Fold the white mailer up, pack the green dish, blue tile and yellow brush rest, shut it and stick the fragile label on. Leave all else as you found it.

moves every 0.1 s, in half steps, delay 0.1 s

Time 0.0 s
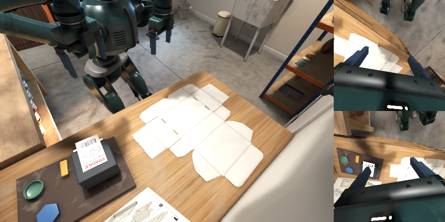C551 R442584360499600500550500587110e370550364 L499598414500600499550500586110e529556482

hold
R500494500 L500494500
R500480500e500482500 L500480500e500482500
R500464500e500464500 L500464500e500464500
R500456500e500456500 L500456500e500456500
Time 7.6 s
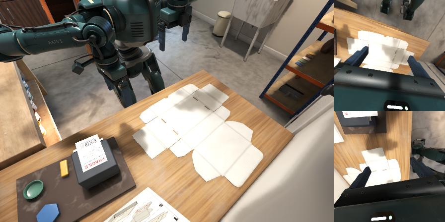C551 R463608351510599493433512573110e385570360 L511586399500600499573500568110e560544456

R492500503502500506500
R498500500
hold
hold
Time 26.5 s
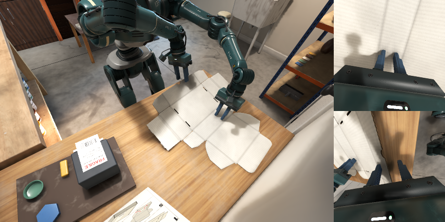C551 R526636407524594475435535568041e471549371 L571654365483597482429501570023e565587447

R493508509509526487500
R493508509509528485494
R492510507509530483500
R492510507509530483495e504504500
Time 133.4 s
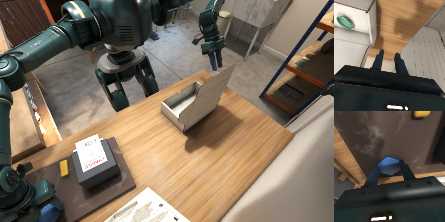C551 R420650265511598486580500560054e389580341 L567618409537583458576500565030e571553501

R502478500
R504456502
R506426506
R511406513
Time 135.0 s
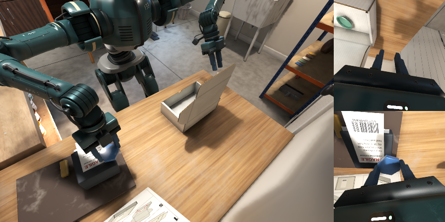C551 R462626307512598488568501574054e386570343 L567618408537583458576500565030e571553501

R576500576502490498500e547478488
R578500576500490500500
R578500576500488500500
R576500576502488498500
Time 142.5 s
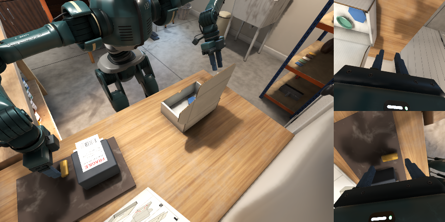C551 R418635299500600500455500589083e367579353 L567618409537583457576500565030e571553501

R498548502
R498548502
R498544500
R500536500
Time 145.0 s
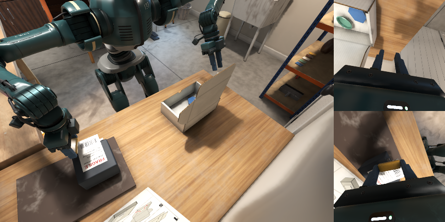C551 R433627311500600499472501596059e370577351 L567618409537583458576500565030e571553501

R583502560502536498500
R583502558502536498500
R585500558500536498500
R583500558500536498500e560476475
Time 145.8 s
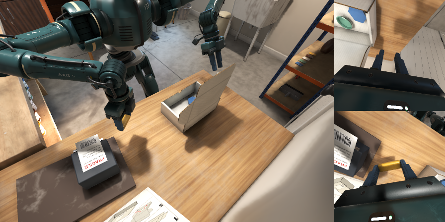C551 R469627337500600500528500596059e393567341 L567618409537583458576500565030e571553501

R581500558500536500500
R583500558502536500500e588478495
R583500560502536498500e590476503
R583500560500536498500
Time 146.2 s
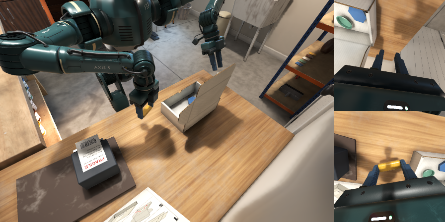C551 R488627350499600500553500585059e413563339 L567618408537583458576500565030e571553501

R583502560500534498500
R585502560500532498500
R583508560500526498500e592494525
R581518560500514498500e588500529
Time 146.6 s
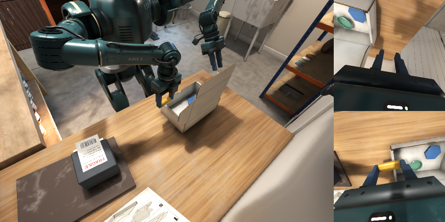C551 R506627363499600500573500568059e434560342 L567618409537583458576500565030e571553501

R568522551500506498500e576508528
R549518536
R530510520
R513504509
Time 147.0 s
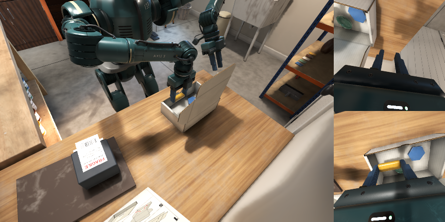C551 R520631373500600500576500565059e451561348 L567618409537583458576500565030e571553501

hold
hold
hold
R500516498
R500534500
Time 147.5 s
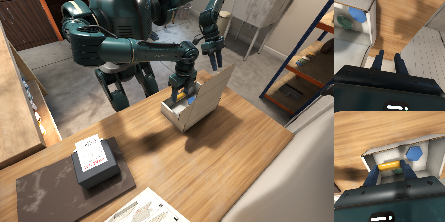C551 R521632373500600500576500565059e452562348 L567618409537583458576500565030e571553501

R500556500
R498572500
R498566500e512528501
R500548500
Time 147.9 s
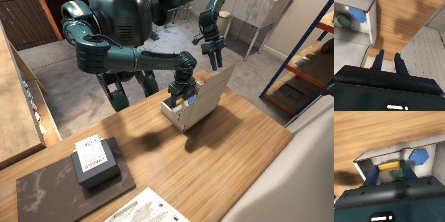C551 R520643373500600500576500565059e454568348 L567618409537583458576500565030e571553501

R500536502
R500528500500500500513
R500514500
hold
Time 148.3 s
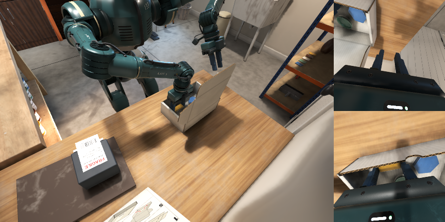C551 R520652373500600500576500565062e455572348 L567618409537583458576500565030e571553501

hold
hold
hold
R498478498 L493508488
R494454498 L484520475
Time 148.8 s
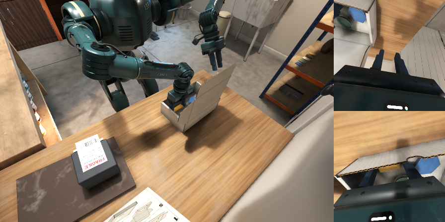C551 R520653373500600500576500565072e456573348 L567618409537583457576500565030e571553501

R490428497 L473532458
R486408495502500500494e472448496 L466542444
R481408485503502492500 L464552443
R474422474507504481485 L468560448
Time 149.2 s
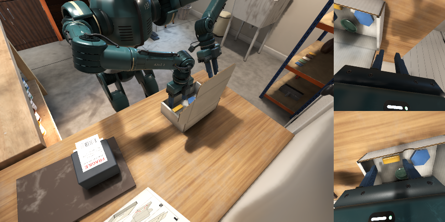C551 R518637373501600500576499565067e451564347 L562625400536583458576500565030e572553487

R469450462510506473500 L479566467
R471476456512508469482 L491570487
R471492456512508467500 L498562498e504530478
R473496456514508467484 L502552502
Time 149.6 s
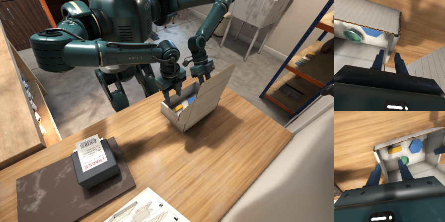C551 R512625365520598506577481561043e431562340 L557639392536583457576500565030e572560473

R470496454514508467500 L500542500
R470496454512508467484 L500536500500500500470
R470494454511508465500e402530507 L500520500
R470494454513508465482
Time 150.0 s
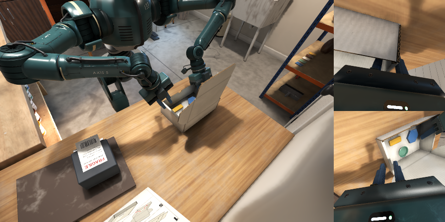C551 R506624355545588513572455553019e407570338 L557649392536583457576500565027e572565470

R476492454514508467500 L500500502
R486494451514508467500
R504494442512508467500
R521492434512508467500
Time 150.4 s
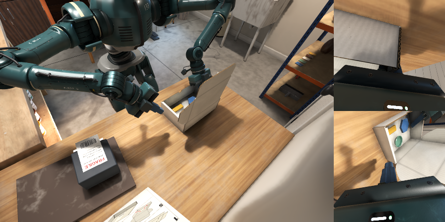C551 R501623345568571518560432543000e390578341 L557650392536583457576500565009e572566470

R539490429513508465500 L500504500
R551490430511508465500 L500506498
R566492447510506471500
R576494470508506479500e559526485 L500508500
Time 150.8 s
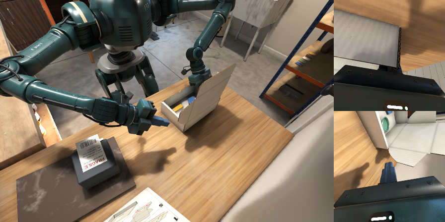C551 R508620329585549518542416533000e391586340 L557650392537583457576500565009e572566470

R572496499503504488500e555512488
R560498518e547500490
R535500515
hold
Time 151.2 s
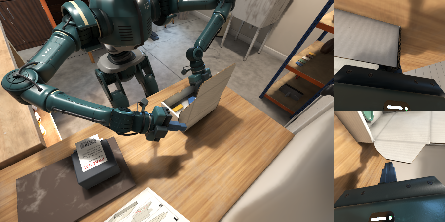C551 R523619327590540518534411529000e403589338 L557650392537583457576500565009e573566470

hold
R485500517
R470500532
R461500543500502500500
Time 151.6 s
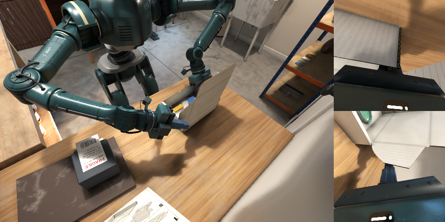C551 R523619329590540517534411529000e402589338 L557650392537583457576500565009e573566470

R463500547498504500500
R477502540496504500500
R490502529494504500500
R496502524494506500500
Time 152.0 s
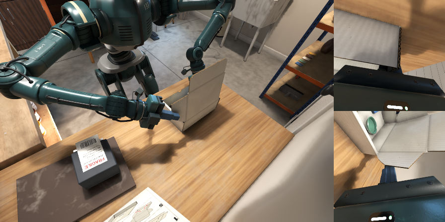C551 R516619338591540514535411530000e393585339 L557650392536583456577500564009e573566470

R500502522496508500500
R500500520496508500500
R502502532496502502500e514456499
R507502536496500502500e500524498
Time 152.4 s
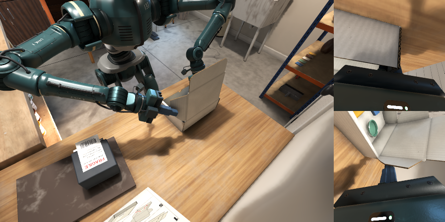C551 R515620342591540507537412531000e394575340 L557650392536583457577500564009e573566470

R509500517494508500500e490568499 Le500506494
R508498505494512498500e494560500 Le500506494
R511496509494510498500e500542500
R513496513494508498500e508536499
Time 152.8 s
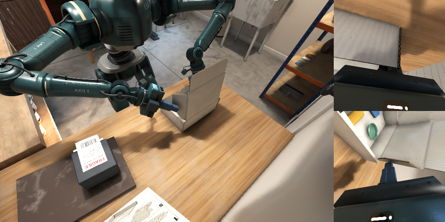C551 R516620347591541502539414533000e393583339 L557650392536583456577500564009e573566470

R515496515494508498500e514534499
R529496518490512501500
R550496520484518501500
R565496511484518499500
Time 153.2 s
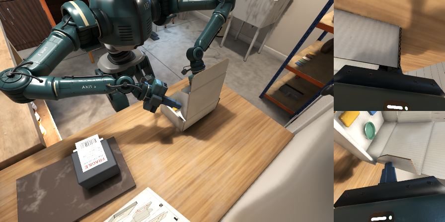C551 R520619350591541492541416535000e398591339 L557650392536583456577501564009e573566471

R568498497484516499500
R559502487490510501500
R545504483496504500500
R514504493500500500500
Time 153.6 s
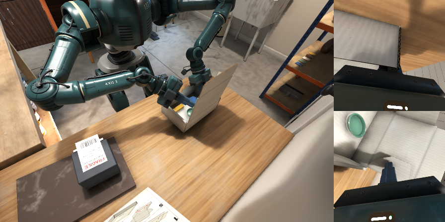C551 R533618351589540477546420539000e414597338 L557650392537583457575500566009e573566470

R477502508504498500500
R444500508510492499500e436480499
R424502500516484501500e406466503
R433504487516482501500e412466509
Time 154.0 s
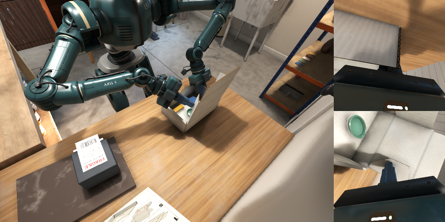C551 R529619351590540481544419538000e409596338 L557650392537583458575500566009e573566470

R454504473514482501500
R466504469512484501500
R469502468510486501510
R478494476502484502507
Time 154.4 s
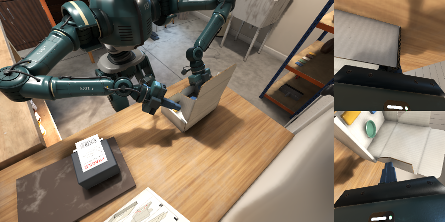C551 R517619347591541497540415534000e394588340 L557650392537583457576500565009e573566470

R487484481496484500500
R491482485492484503500
R493478488490480503505
R494468496484474503500
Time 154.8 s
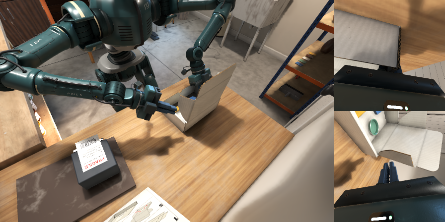C551 R513616342591542507536416540004e390579340 L557650392537583457576500565009e573566470

R494462500480472504505
R494460498478470504500
R494462496478470504504
R492464497478470502500
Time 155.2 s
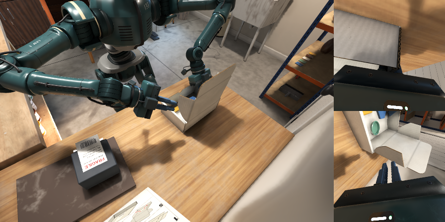C551 R511608341587546519528423558012e390581340 L557650392537583457576500565009e573566470

R492464499478470502504
R494464496478470504500
R494462494476472504504e524478494
R494462496476472504500
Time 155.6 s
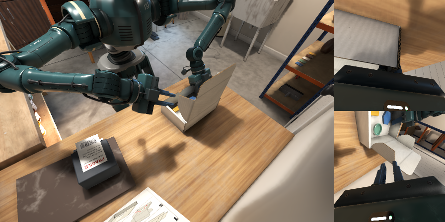C551 R509600341580552530514435575020e393579339 L557650392537583457576500565009e573566470

R494464496478472504504
R500464498478470504500
R504466500478470504503
R510468501478472504500
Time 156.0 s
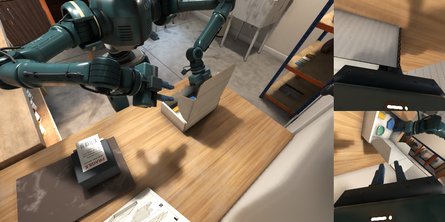C551 R508591340571560537497450587028e399575338 L557650392537583457576500565009e573566470

R518470505478472504500
R529476508478472504500
R539480511478472504504
R547482514478470504500
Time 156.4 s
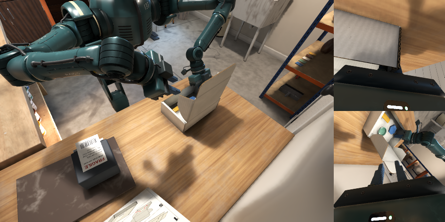C551 R512584342561568541478465591031e410570337 L557650392536583457576500565009e573566470

R556484518478470504500e581466512
R558486520478472504500
R558486520478472504504
R560486518478472502500
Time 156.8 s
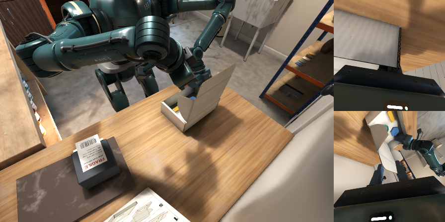C551 R523581345549577541458480588035e429563340 L557650392536583457576500565009e573566470

R560486520478472502500
R560488522478472504500
R558490524482478503500
R550496526490488501500
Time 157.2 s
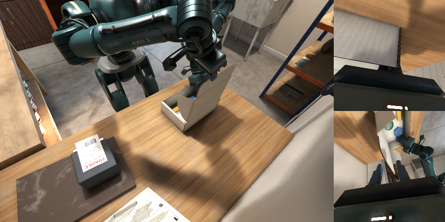C551 R536577350538585537439493579039e449558348 L557650392536583457576500565009e573566470

R536500523
R517500513
hold
hold
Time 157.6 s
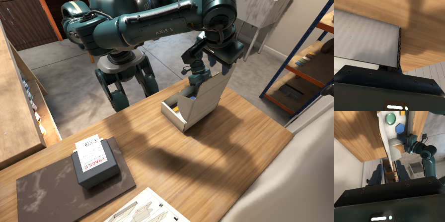C551 R544576354536586535435496576039e458557354 L557650392536583457576500565009e573566470

R508518505
R515538515500500500493e502510496
R522550520
R522552520500500500488
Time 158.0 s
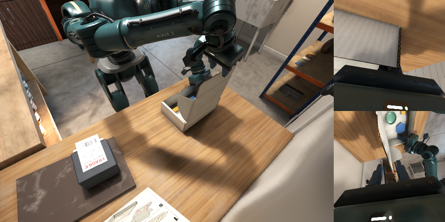C551 R546580356536586535435496576039e458558354 L557650392536583457576500565009e573566470

R519548519
R517538515
R511522509
hold
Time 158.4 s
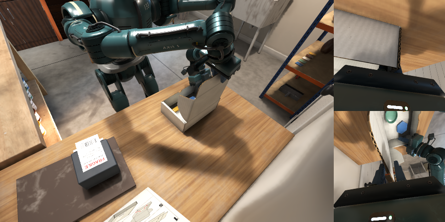C551 R550591360536586535435496576027e460563353 L557650392536583457576500565009e573566470

hold
R500500498500500500474
hold
hold
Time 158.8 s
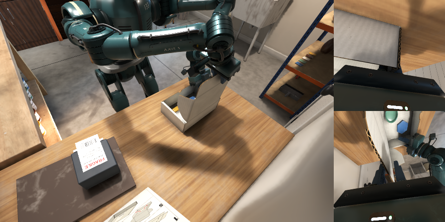C551 R551592361536586535435496576021e460563353 L557650392536583457576500565009e573566470

hold
hold
hold
R500500500498500498500
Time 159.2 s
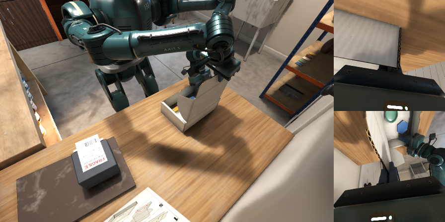C551 R551592361536586535435496576002e460563353 L557650392536583457576500565009e573566470

R498500500489500491500
R498500502481500483500
R496502502474500480500e454486475
R496502502472500476500
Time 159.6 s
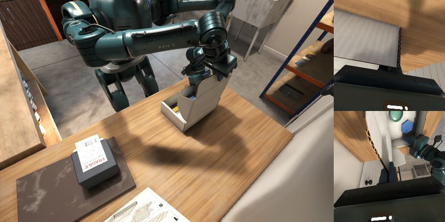C551 R550592361543586526436509576002e455563350 L557650392536583457576500565009e573566470

R496502502472500476500
R498504502472500476500
R498504502472500476500
R498506502470500474500e463484491
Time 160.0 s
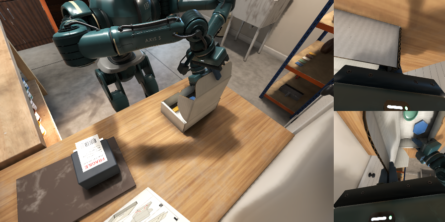C551 R549592362558581509440535571002e446560346 L557650392536583457576500565009e573566470

R498506502470500474500
R498506502472500476500
R500508500472500476500
R500508500472500476500
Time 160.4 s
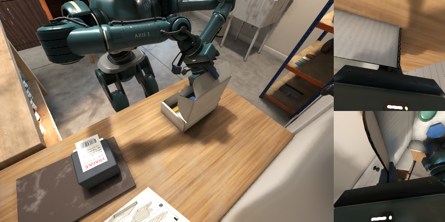C551 R548594363572569492449560561002e439557344 L557650392536583457576500565009e573566470

R498510502472498478500
R500510502474498478500
R500510500474500476500e495520492
R500512500472500476500
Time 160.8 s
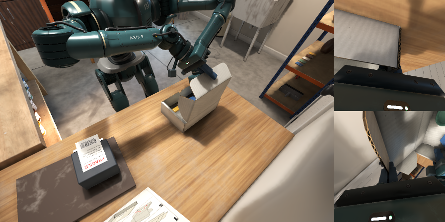C551 R547595364583552479461580546002e436559343 L557650392536583457576500565009e573566470

R502512500474498476500
R502512498474498478500
R502512498474500478500
R502514498474500476500
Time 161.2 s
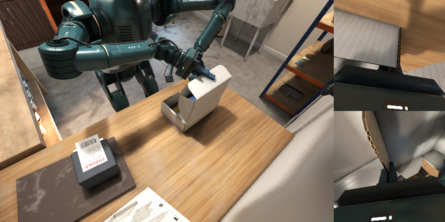C551 R547597365590531471477593527002e436567341 L557650392537583457576500565009e573566470

R504514498474500476500
R504514496474500478500
R504514496474500478500e508542499
R504514496474500478500
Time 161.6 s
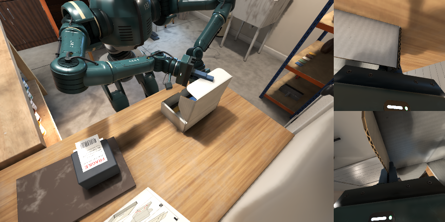C551 R547599365594507467495600506002e437578339 L557650392537583457576500565009e573566470

R504516496476500478500
R504516494476502478500
R504516494476502480500
R504514494481502483510
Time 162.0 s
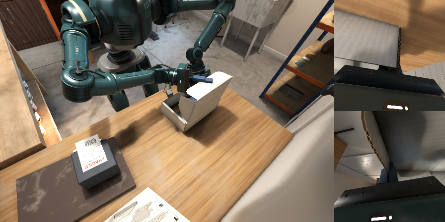C551 R547602364593483468513598485002e439588340 L557650392537583457576500565009e573566469

R502506496500502498506e506502502
R502498498519502515507
R500488500526502524500
R498486500528500526508
